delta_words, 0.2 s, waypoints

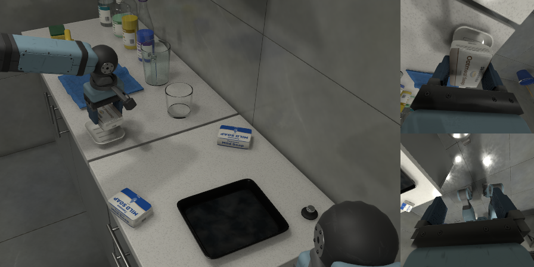R 158 509 266, 0 100 0, 25 0 -97, 94. L -248 685 968, -9 99 10, -78 0 -62, 63. Camera 770, 1 61 79, 100 -2 0

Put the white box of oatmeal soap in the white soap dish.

R right 0 L left 12 down 8 away 12 cw 5 close 2
